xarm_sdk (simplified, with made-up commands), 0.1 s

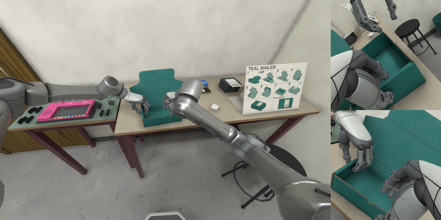R 597 -38 983, 1 13 -99, 95 30 4, 40, tips 14 22 134, 25 79 135, 7 78 135, -11 79 131. L 663 120 914, 1 -10 -99, -12 99 -10, 13, tips 18 -45 132, 26 -75 135, 6 -75 134, -11 -73 130. Base. Camera 140 -3 1424, 73 -3 -69, -5 -100 0
right.set_servo_cartesian([597.5, -37.6, 982.6, 177.5, -6.9, 107.9])
right.set_gripper_position(327)
right.move_thumb(14.0, 22.5, 133.7)
right.move_index(25.1, 78.9, 135.4)
right.move_middle(6.9, 78.3, 134.8)
right.move_ring(-10.9, 78.9, 131.0)
left.set_servo_cartesian([662.8, 120.1, 914.5, -174.2, -0.1, -172.8])
left.set_gripper_position(109)
left.move_thumb(17.9, -45.4, 132.4)
left.move_index(25.6, -75.3, 135.1)
left.move_middle(6.5, -74.6, 133.6)
left.move_ring(-10.7, -73.4, 130.4)
base.move(0.0, 0.0, 0.0)

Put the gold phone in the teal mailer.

right.set_servo_cartesian([600.6, -73.7, 988.9, 177.7, -6.8, 107.8])
right.move_thumb(13.7, 22.3, 133.5)
right.move_index(24.7, 79.8, 135.7)
right.move_middle(7.0, 78.8, 134.7)
right.move_ring(-10.9, 79.1, 131.1)
left.set_servo_cartesian([660.7, 117.0, 953.7, -172.6, 0.1, -171.3])
left.set_gripper_position(349)
left.move_thumb(13.8, -23.5, 133.4)
left.move_index(25.6, -86.3, 135.1)
left.move_middle(6.5, -86.6, 134.6)
left.move_ring(-10.7, -85.4, 131.4)
